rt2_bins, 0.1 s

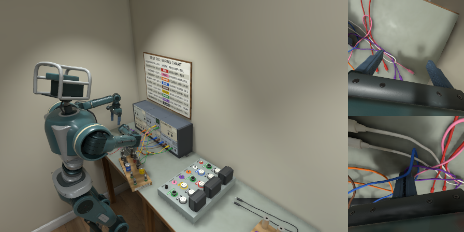R 476 178 821, 39 16 -91, -37 93 0, 3. L 460 394 958, -21 -1 -98, -2 100 0, 98. Base. Camera -243 -1115 1779, 60 66 -44, 73 -68 -2

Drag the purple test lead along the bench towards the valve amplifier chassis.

0 128 128 129 128 128 127 255 128 128 128 128 128 128 27 128 128 128
